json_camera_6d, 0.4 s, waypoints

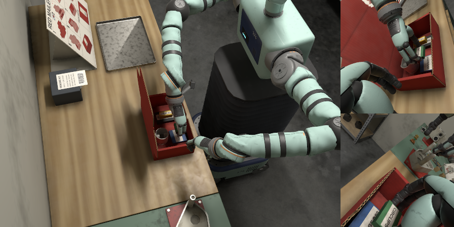R 33 53 1320, -7 53 85, 24 83 -50, 34, tips 13 12 104, 18 59 105, 4 59 105. L 102 131 1184, -6 53 84, 80 53 -28, 48, tips 13 -9 105, 18 -70 105, 3 -70 105. Base. Camera 1216, 6 -53 -85
{"right": {"position": [0.033, 0.053, 1.320], "rotation": [0.969, -0.168, 0.182, 0.239, 0.833, -0.500], "gripper": 0.034, "thumb": [0.013, 0.012, 0.104], "index": [0.018, 0.059, 0.105], "middle": [0.004, 0.059, 0.105]}, "left": {"position": [0.102, 0.131, 1.184], "rotation": [0.591, -0.663, 0.459, 0.804, 0.526, -0.276], "gripper": 0.048, "thumb": [0.013, -0.009, 0.105], "index": [0.018, -0.070, 0.105], "middle": [0.003, -0.070, 0.105]}, "base": [0.000, 0.000, 0.000]}

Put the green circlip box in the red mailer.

{"right": {"position": [0.031, 0.074, 1.354], "rotation": [0.969, -0.167, 0.183, 0.238, 0.832, -0.501], "gripper": 0.020, "thumb": [0.014, 0.033, 0.100], "index": [0.017, 0.048, 0.102], "middle": [0.004, 0.050, 0.102]}, "left": {"position": [0.102, 0.131, 1.183], "rotation": [0.591, -0.663, 0.460, 0.804, 0.526, -0.276], "gripper": 0.048, "thumb": [0.013, -0.009, 0.105], "index": [0.018, -0.070, 0.105], "middle": [0.004, -0.070, 0.105]}, "base": [0.000, 0.000, 0.000]}
